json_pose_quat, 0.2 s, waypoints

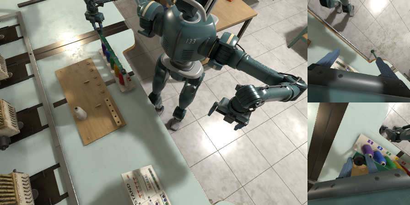R 97 -611 217, 0 0 -100, -26 96 0, 38. L 362 359 385, 0 0 -100, 0 100 0, 110. Base. Camera 758 234 1068, -40 -22 -89, -53 85 3
{"right": {"position": [0.097, -0.611, 0.217], "rotation": [0.001, -0.133, 0.991, 0.001], "gripper": 0.038}, "left": {"position": [0.362, 0.359, 0.385], "rotation": [0.000, 0.000, -1.000, 0.001], "gripper": 0.110}, "base": [0.000, 0.000, 0.000]}

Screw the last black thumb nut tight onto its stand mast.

{"right": {"rotation": [0.000, -0.377, 0.926, 0.001]}, "base": [0.000, -0.001, 0.000]}
